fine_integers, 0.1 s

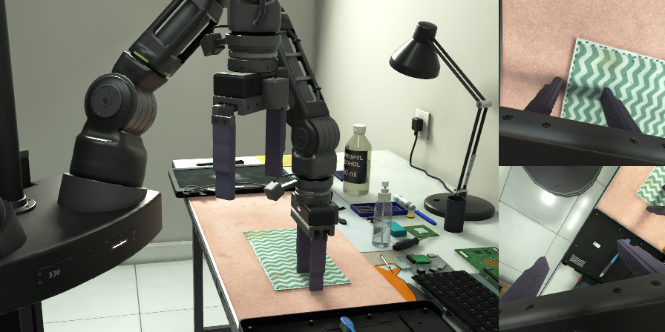R 462 26 277, 0 0 -100, 0 100 0, 110. L 426 289 19, 0 -1 -100, -71 71 -1, 64. Camera 877 -636 514, -51 81 -27, 84 54 1
46156,2649,27696,16,-31395,26,11000,42592,28932,1929,-12044,29007,-121,6375

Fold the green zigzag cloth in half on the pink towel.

46168,2638,27688,15,-31405,15,11000,42525,28980,1839,-12018,28946,-69,5175
